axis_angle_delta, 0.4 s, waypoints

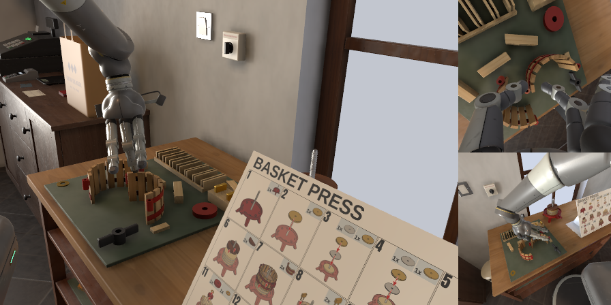R 373 433 912, 13 -28 -95, -15 -95 26, 25, tips 0 -25 176, 30 123 159, 0 23 178, -30 122 160. Base. Camera 345 -508 1316, 25 89 -38, 97 -26 3

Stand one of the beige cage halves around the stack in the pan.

position: 0.0 0.0 -1.8; rotation: 0.85 -0.04 0.53 0.2; gripper: 2.5; thumb: 0.0 0.0 0.0; index: 0.0 0.2 -0.2; middle: 0.0 0.0 0.0; ring: 0.0 0.4 -0.4
base: 0.0 0.0 0.0
